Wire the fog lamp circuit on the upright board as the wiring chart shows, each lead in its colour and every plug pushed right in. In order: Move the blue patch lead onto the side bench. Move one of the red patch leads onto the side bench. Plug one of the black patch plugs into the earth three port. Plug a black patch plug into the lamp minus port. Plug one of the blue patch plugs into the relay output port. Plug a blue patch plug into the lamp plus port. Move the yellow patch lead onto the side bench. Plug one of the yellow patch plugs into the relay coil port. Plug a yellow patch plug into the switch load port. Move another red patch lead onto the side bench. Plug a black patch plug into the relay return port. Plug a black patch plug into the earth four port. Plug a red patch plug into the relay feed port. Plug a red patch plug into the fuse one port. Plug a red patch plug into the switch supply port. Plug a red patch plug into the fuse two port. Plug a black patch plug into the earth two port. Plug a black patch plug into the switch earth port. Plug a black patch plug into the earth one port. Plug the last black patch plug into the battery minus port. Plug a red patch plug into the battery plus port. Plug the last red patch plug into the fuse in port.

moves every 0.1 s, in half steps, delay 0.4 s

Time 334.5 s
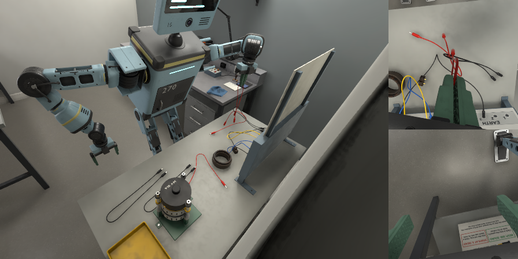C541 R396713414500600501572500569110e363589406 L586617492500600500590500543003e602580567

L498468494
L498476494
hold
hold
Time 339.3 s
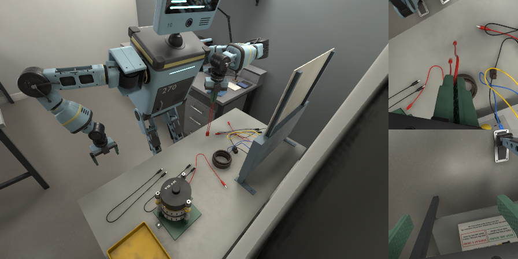C541 R396713414500600501572500570110e363589406 L540627451500600501600500505003e600568503

L430514443498518501500e438504435
L438518449498516501500e443510443
L447520455498514501500
L456520462498512501500
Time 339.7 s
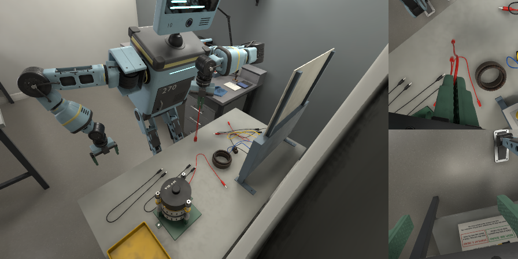C541 R396713414500600501572500570110e363589406 L522627437500600501600500490003e587568483

L464518468498510501500
L470518474500506500500
L480522484500504500500
L500536500
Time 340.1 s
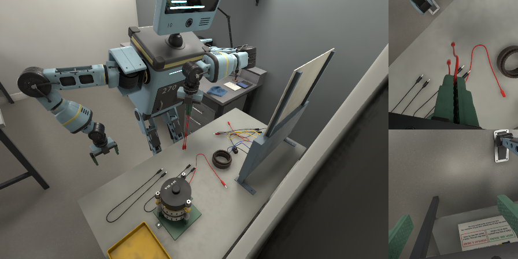C541 R396713414500600501572500570110e363589406 L509631426500600500598500479003e575570470

L520550516500502500500
L538560531e538522519
L550564540e548522528
L557560550e557524538
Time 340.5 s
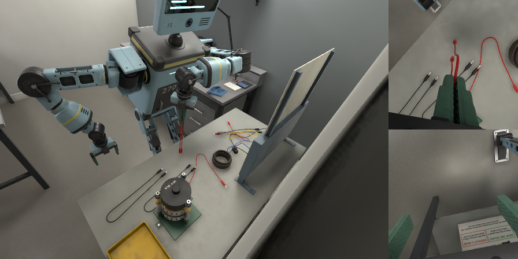C541 R396713414500600501572500570110e363589406 L503636422500600500597500474003e568573464

L564552557e562522547
L567548560e562520553
L568546557e557518557
L563554555e553524556
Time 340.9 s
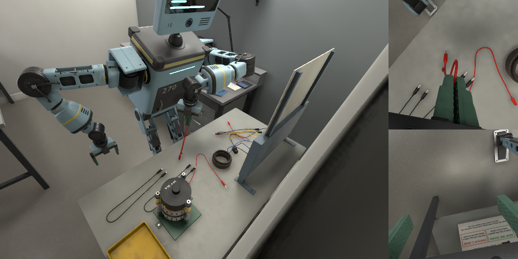C541 R396712414500600501572500570110e363589406 L512649429500600500596500474003e575578468

L557564550e545532550
L554570547e539536548
L551574544e532538546
L546580537
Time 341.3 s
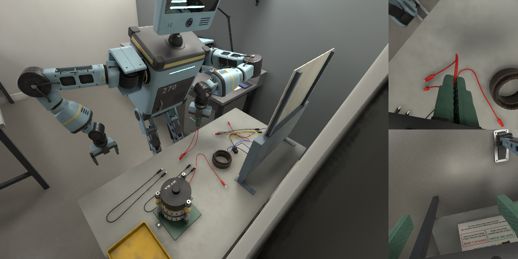C541 R396712414500600501572500569110e363589406 L526660442500600500596500474003e589583479

L541584533
L533586529
L530580526
L524566521e506532517
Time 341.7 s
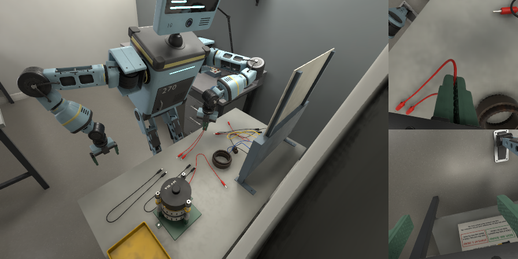C541 R396712414500600501572500570110e363589406 L538675452500600501596500474003e597591490

L518548515
L511526507
hold
hold
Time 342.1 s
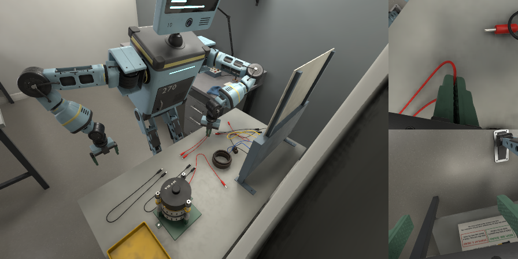C541 R396713414500600501572500570110e363589406 L545693458500600501596501474003e601602497

hold
hold
hold
L500500500500500500514
